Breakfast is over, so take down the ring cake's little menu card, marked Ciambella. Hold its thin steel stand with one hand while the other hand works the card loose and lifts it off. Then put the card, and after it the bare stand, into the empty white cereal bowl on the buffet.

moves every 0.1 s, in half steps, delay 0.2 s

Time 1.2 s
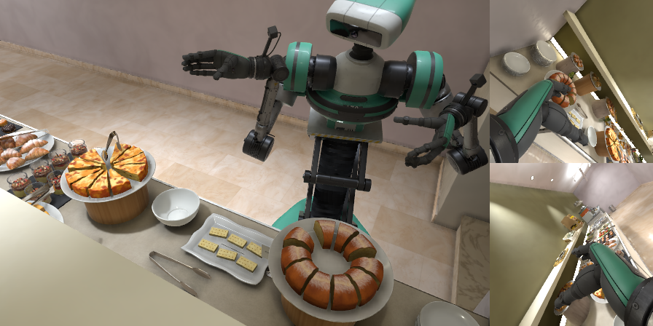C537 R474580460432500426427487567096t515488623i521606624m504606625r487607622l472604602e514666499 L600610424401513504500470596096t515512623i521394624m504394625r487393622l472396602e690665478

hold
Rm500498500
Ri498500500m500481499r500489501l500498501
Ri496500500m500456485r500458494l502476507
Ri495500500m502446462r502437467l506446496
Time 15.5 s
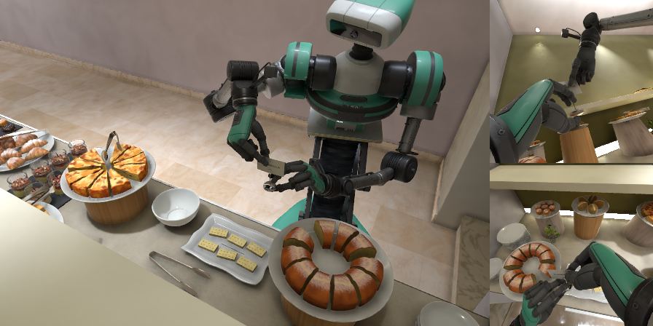C537 R513619411555581478439521423000t515540624i517549625m506546562r490543556l478542551e482628504 L520638414407514466508598520028t515475624i524431625m507431625r490460566l479461560e635674479

hold
Lt500495500i500505500m500505500
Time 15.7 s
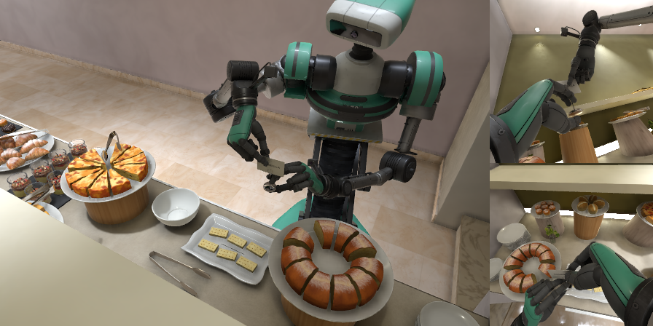C537 R513618411555581478439521423000t515540624i517549625m506546562r490543556l478542551e482628504 L519639414407514466508598520028t515475624i524431625m507431625r490460566l479461560e634674479

hold
Lt500495500i500506500m500505500
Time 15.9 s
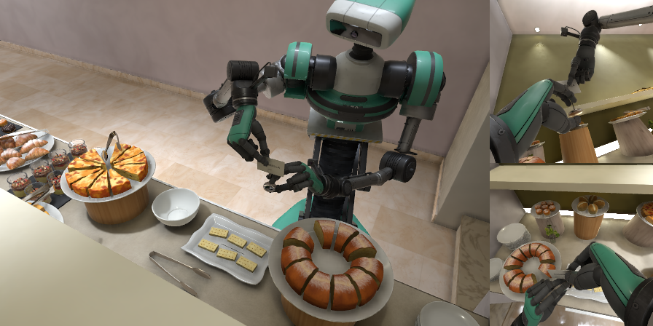C537 R513618411555581478439521423000t515540624i517549625m506546562r490543556l478542551e482628504 L519638414407514466508598520028t515474624i524431625m507432625r490460566l479461560e634674479

Lt500496500i500506500m500505500
Lt500496500i500506500m500505500
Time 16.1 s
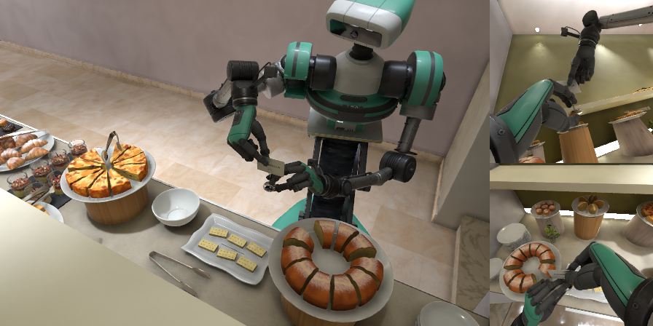C537 R513618411555581478439521423000t515540624i517549625m506546562r490543556l478542551e482628504 L519638414407514466508598520020t515470624i524436626m507436625r490460566l479461560e634674479

Lt500495500i500506500m500505500
Lt500501500i500506500m500505500
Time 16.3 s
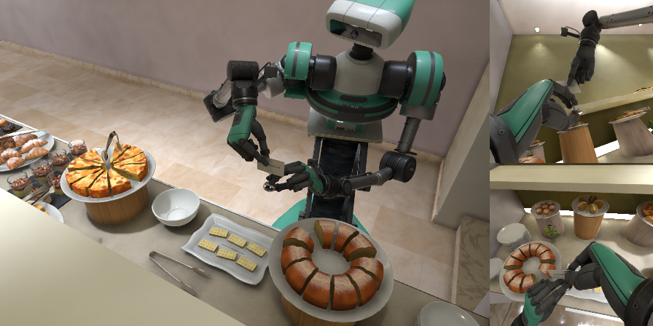C537 R513618411555581478439521423000t515540624i517549625m506546562r490543556l478542551e482628504 L519638414407514466508598520015t515469625i524439626m507439625r490460566l479461560e634674479

Li500506500m500505500
Li500506500m500505500
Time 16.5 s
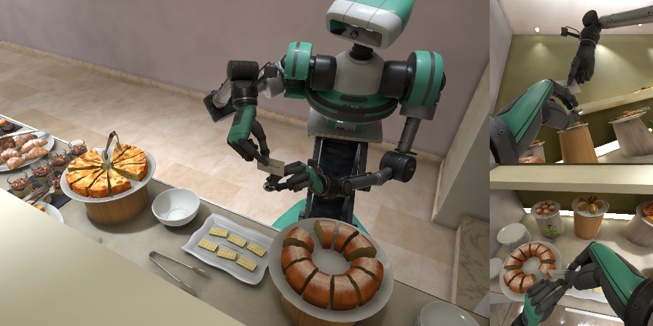C537 R513618411555581478439521423000t515540624i517549625m506546562r490543556l478542551e482628504 L519639414407514466508598520010t515467625i524443626m507442625r490460566l479461560e634674479

Lm500505500
Lt500492498i499504498m500502498r500500499
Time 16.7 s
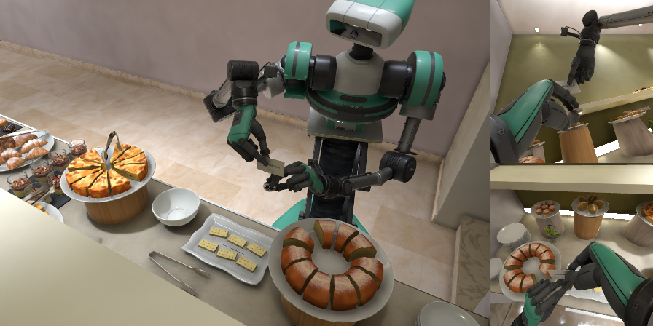C537 R513618411555581478439521423000t515540624i517549625m506546562r490543556l478542551e482628504 L519639414407514466508598520008t515469625i524446626m507445625r490460566l479461560e634674479

Lt500496500i500501500m500502500r500499500
Lt500498500i500502500m500501500r500500501
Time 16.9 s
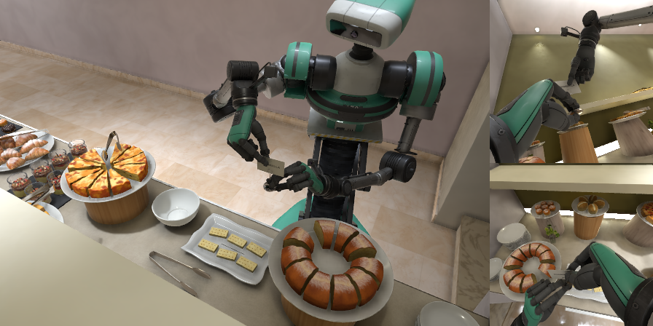C537 R513619411555581478439521423000t515540624i517549625m506546562r490543556l478542551e482628504 L519638414407514466508598520006t515469625i524449626m507448625r490460566l479461560e634674479

Lt501493498i499506498m499504499r500500499l500500499
Lt501487496i498508497m499506497r500500497l500500497
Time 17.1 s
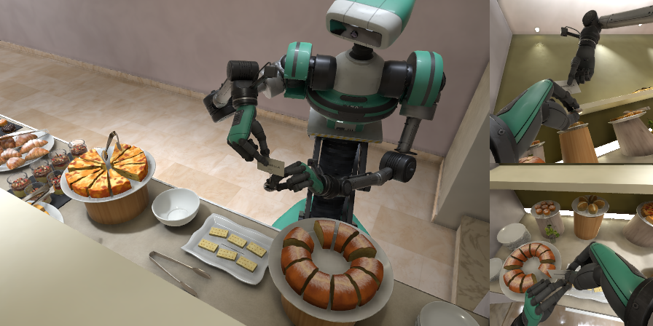C537 R513618411555581478439521423000t515540624i517549625m506546562r490543556l478542551e482628504 L519638414407514466508598520004t515467624i524449626m507448625r490460566l479461560e634674479

Lt502485495i497508497m499506497l501500497
Lr500500497
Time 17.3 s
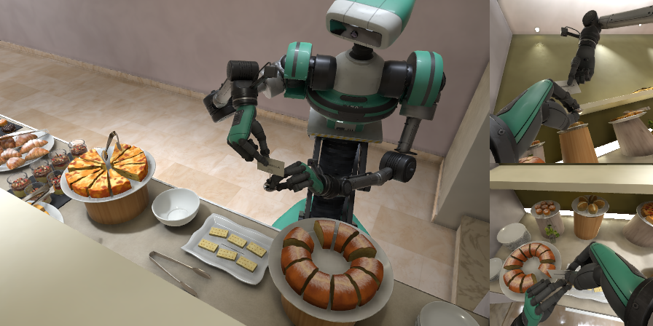C537 R513618411555581478439521423000t515540624i517549625m506546562r490543556l478542551e482628504 L519638414407514466508598520002t515467625i524450625m506449625r490460565l479461559e634674479

Lt502485495i497508497m500506497r500500497l501499497
hold
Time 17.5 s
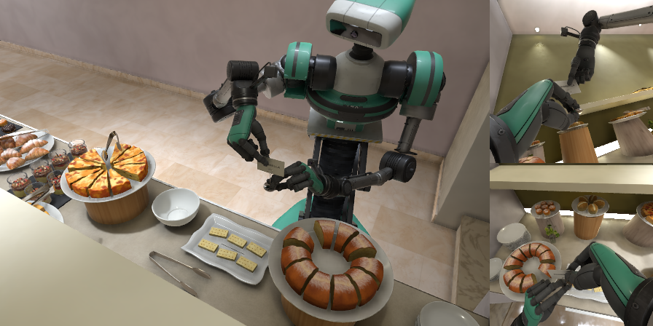C537 R513618411555581478439521423000t515540624i517549625m506546562r490543556l478542551e482628504 L519638414407514466508598520001t515466624i524451625m506450625r490460563l479461557e634674479

Lr500500497l500500498
Lr500500497l500500498
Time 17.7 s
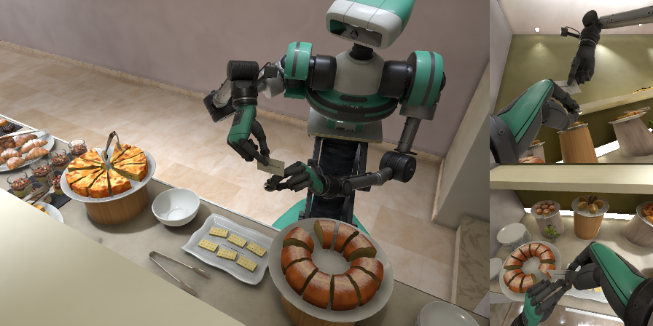C537 R513618411555581478439521423000t515540624i517549625m506546562r490543556l478542551e482628504 L519638414407514466508598520001t515466624i523451625m506450625r490460561l479460555e634674479

hold
R500494500
R499488499 Lr500499498l500499498
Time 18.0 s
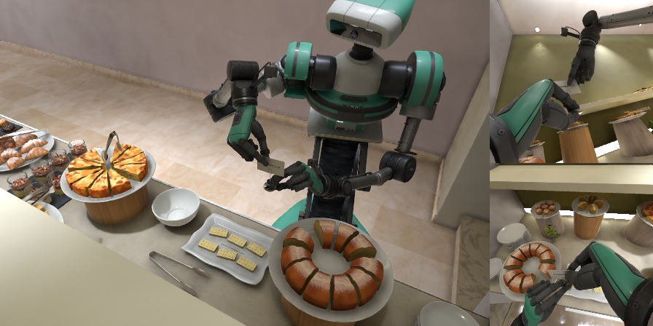C537 R513618411555581478439521423000t515540624i517549625m506546562r490543556l478542551e482628504 L519638414407514466508598520001t515467624i523451625m507450625r490460559l479460554e634674479

R500482497
R500480497t507526488
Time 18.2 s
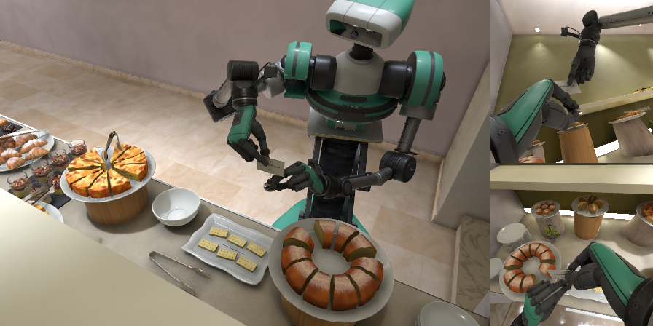C537 R513618411555581478439521423000t515540624i517549625m506546562r490543556l478542551e482628504 L519638414407514466508598520001t515467624i523451625m507450625r490460558l479460553e634674479

R500480497 Lr499499499l500499499
R499480496
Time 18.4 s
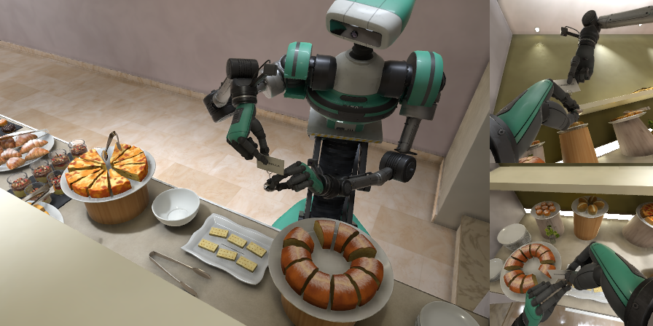C537 R513617411555581478439521423000t515540624i517549625m506546562r490543556l478542551e482627503 L519638414407514466508598520001t515467624i523451625m507450625r490459557l479459551e634674479

R499482496
R499484499 Lr500498500
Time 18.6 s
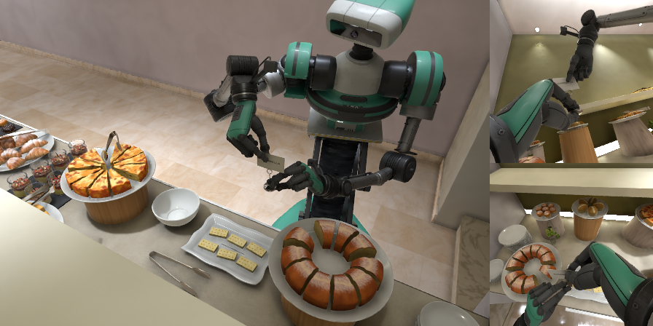C537 R513615410555581478439521423000t515540624i517549625m506546562r490543556l478542551e482627502 L519638414407514466508598520001t515467624i523451625m507450625r490459556l478459551e634674479

hold
R500496500
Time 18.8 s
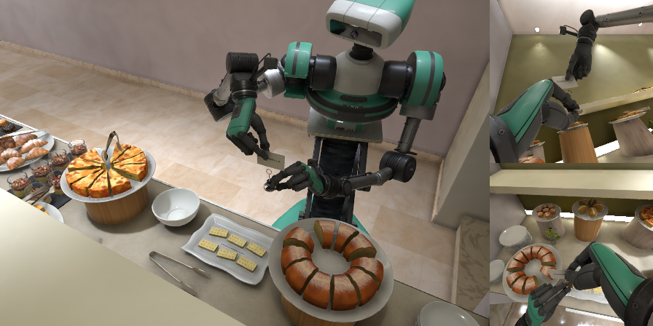C537 R513613410555581479439521423000t515540624i517549625m506546562r490543556l478542551e483626501 L519638414407514466508598520001t515467624i523451625m507450625r490458556l478458551e634674479

hold
hold
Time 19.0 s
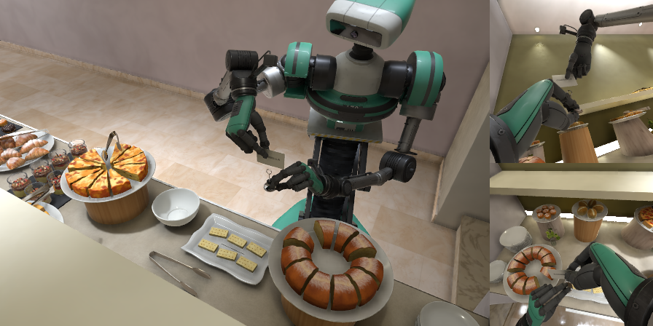C537 R513612410555581478439521423000t515540624i517549625m506546562r490543556l478542551e483625500 L519638414407514466508598520001t515467624i523451625m507450625r490457556l478458551e634674479

hold
R501498501
Re517520483
Re530534468
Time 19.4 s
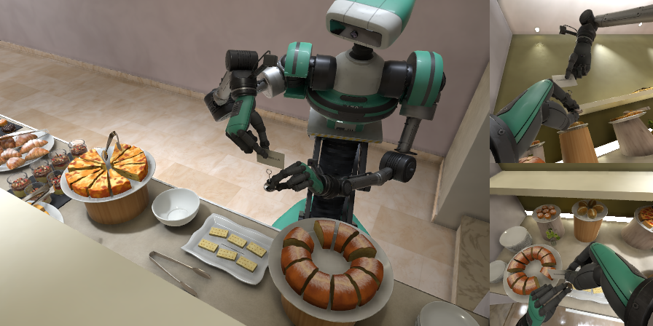C537 R513612409555581478439521423000t515540624i517549625m506546562r490543556l478542551e483625500 L519638414407514466508598520001t515467624i523451625m507450625r490457556l478458551e634674479

Re539540463
Re539536466 Le503500495
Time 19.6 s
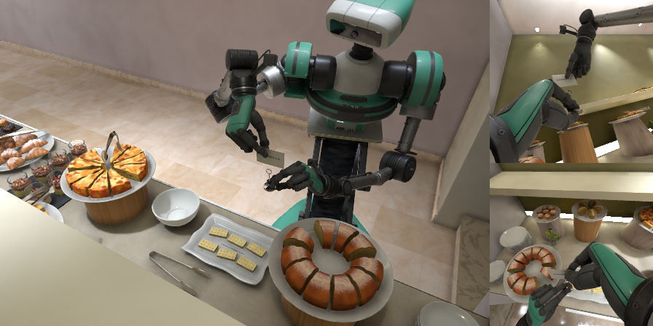C537 R513611410555581478439521423000t515540624i517549625m506546562r490543556l478542551e484626499 L519638414407514466508598520001t515467624i523451625m507450625r490457556l478458551e634674479

R500500500
hold
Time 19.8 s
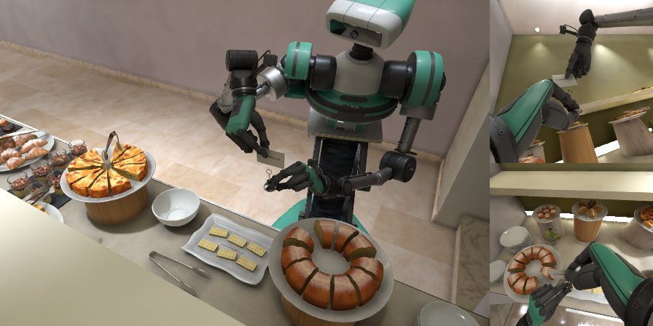C537 R513612409555581478439521423000t515540624i517549625m506546562r490543556l478542551e488630495 L519639414407514466508598520001t515467624i523451625m507450625r490457556l478458551e634674479

hold
hold
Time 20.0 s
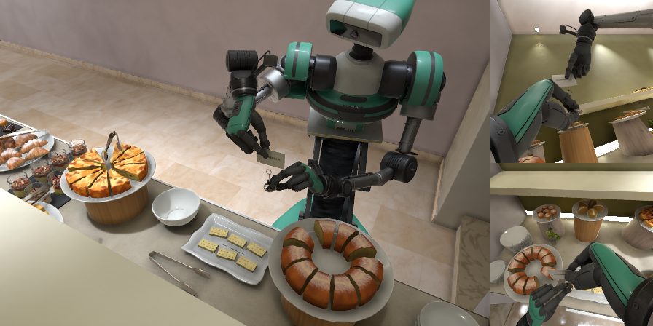C537 R513612409555581479439521423000t515540624i517549625m506546562r490543556l478542551e491633493 L519639414407514466508598520001t515467624i523451625m507450625r490457556l478458551e634674478

hold
Li499507497m499507496
R497498503
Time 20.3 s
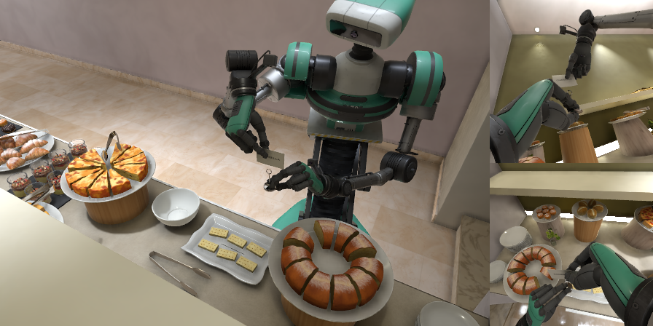C537 R513612410555581478439521423000t515540624i517549625m506546562r490543556l478542551e491633493 L519638414407514466508598520001t515467624i523451625m507450625r490457556l478458551e634674478

R488498508
R471498515e480492523 Li499504499
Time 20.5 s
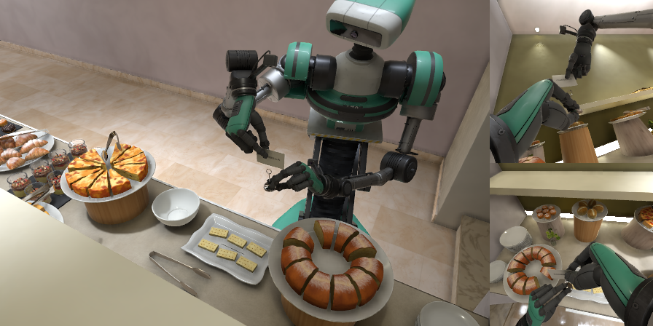C537 R513612409555581478439521423000t515540624i517549625m506546562r490543556l478542551e491633493 L519638414407514466508598520001t515467624i524452625m507450625r490457556l478458551e634674478

R452498524e462482544
R433500536500500503500e452480561
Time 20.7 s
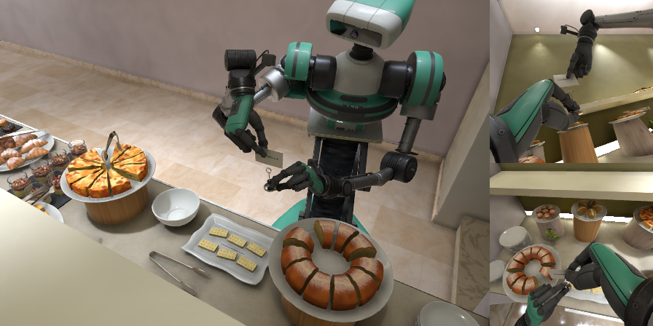C537 R512612410555581478439521423000t515540624i517549625m506546562r490543556l478542551e490633493 L519639414407514466508598520001t514467624i524453624m507450625r490457556l478458551e634674478

R419508545498500507500e456492565
R418524546496502514500e465508572
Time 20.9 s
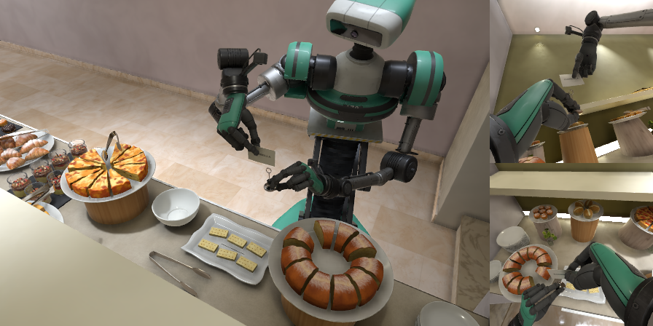C537 R506611413555581478439520423000t515540624i517549625m506546562r490543556l478542551e487631497 L519638414407514466508598520001t514467624i524453625m507450625r490457556l478458551e634674478

R427544541494504524500
R437560537492504534500
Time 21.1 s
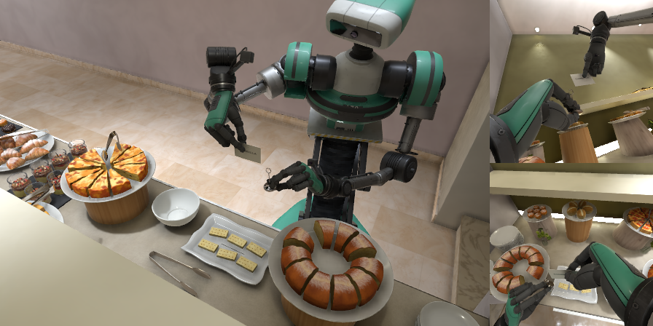C537 R497613417552582478439518423000t515540624i517549625m506546562r490543556l478542551e482630504 L519639414407514466508598520001t514467624i524452625m507450625r490457556l478458551e634674478

R445566535492504536500
R446566532491504538500e488526589
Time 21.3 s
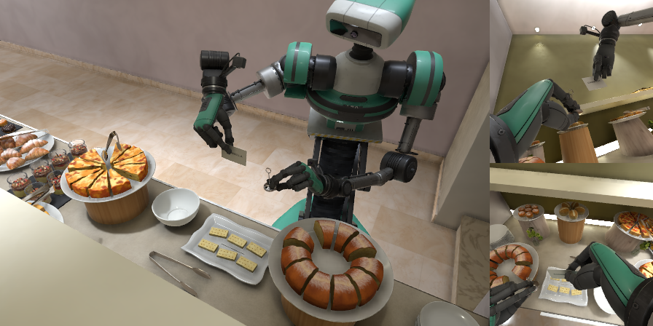C537 R490618421544586475436511424000t515540624i517549625m506546562r490543556l478542551e479632512 L519638414407514466508598520001t514467624i524452625m507450625r490457556l478458551e634674478

R446566532491506538500e495524588 Lt503484495
R446566532492506536500e500524588
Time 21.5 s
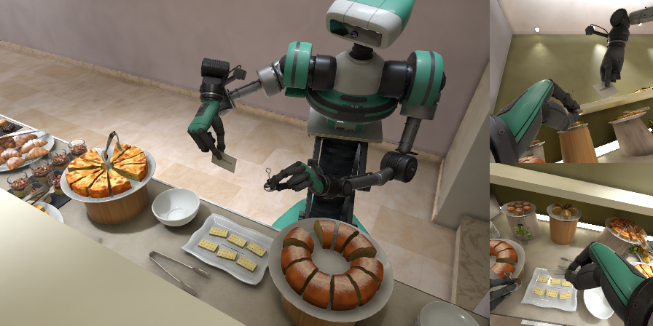C537 R484625425532590472434500424000t515540624i517549625m506546562r490543556l478542551e477634521 L519638414407514466508598520001t514467624i524452625m507450625r490457556l478458551e634674478

R447566534492506536500e509528583
R446568532492504536500
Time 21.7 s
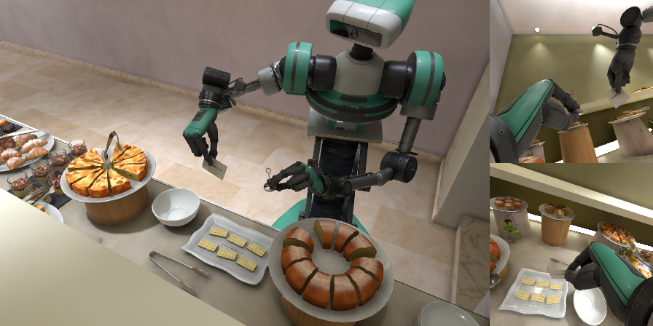C537 R478632428520593468434488426000t515540624i517549625m506546562r490543556l478542551e476637530 L519639414407514466508598520001t515467624i524452625m507450625r490457556l478458551e634674478

R446570532491504535500
R446572532491506535500
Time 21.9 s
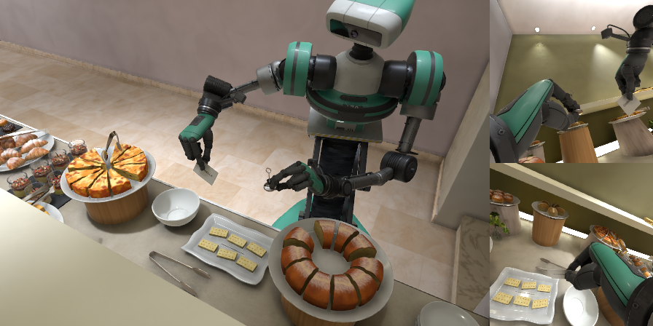C537 R472638431507593465435478428000t515540624i517549625m506546562r490543556l478542551e477639538 L519638414407514466508598520001t515467624i524452625m507450625r490457556l478458551e634674478

R444572533491506538500
R446574532492506536500
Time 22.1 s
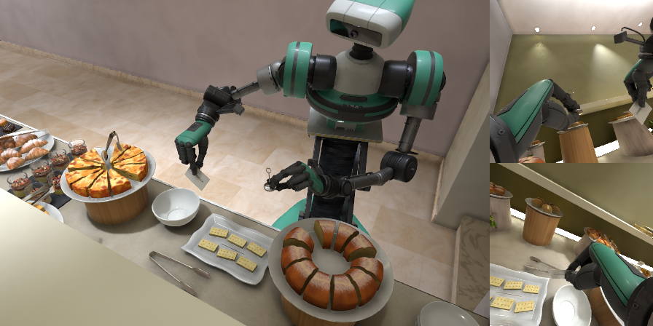C537 R466645434496592461437468429000t515540624i517549625m506546562r490543556l478542551e480644545 L519639414407514466508598520001t515467624i524452625m507450625r490457556l478458551e634674478

R446576532492506534500 Lt504483495
R453576528493504528500t506525489i506473485
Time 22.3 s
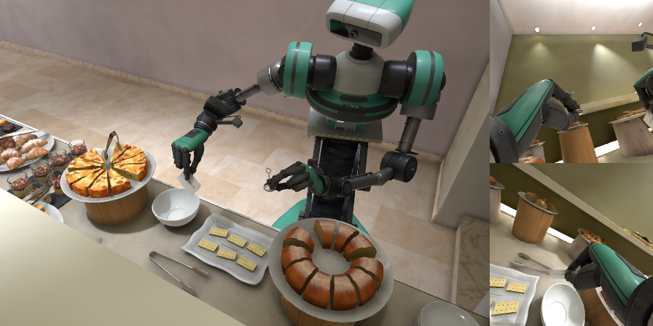C537 R459652437483589459441457432000t515540624i517549625m506546562r490543556l478542551e484651551 L519639414407514466508598520001t515467624i524452625m507450625r490457556l478458551e634674478

R462572520494504521500
R474568513496502514500e534528520
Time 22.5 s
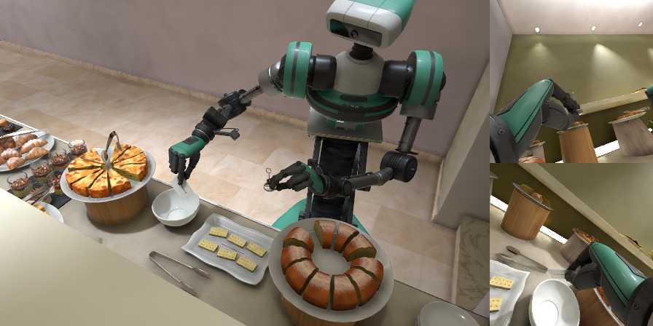C537 R454660440473586457445449434000t515540624i517549625m506546562r490543556l478542551e489656557 L519638414407514466508598520001t515467624i525452625m507450625r490457556l478458551e634674478

R483568507498502507500e529524512
R488568505498500504500e525522507
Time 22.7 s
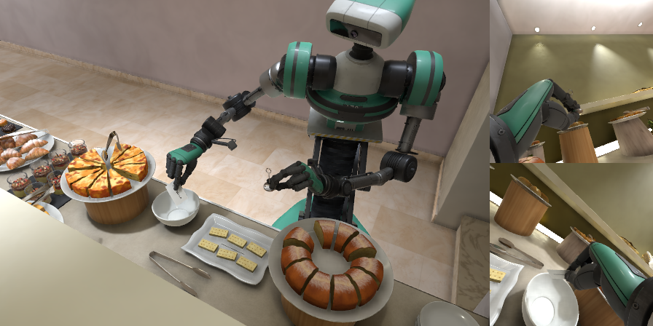C537 R450667442467583456448445435000t515540624i517549625m506546562r490543556l478542551e494659560 L519638414407514466508598520001t515467624i525452625m507450625r490457556l478458551e634674478

R490566504
R493558504
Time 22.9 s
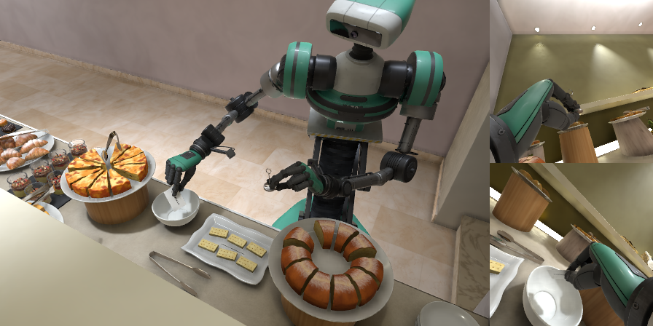C537 R448673443465582455449443436000t515540624i517549625m506546562r490543556l478542551e497662562 L519639414407514466508598520001t515467624i525452625m507450625r490457556l478458551e634674478

R494542502
R496526501t504515494i503485493
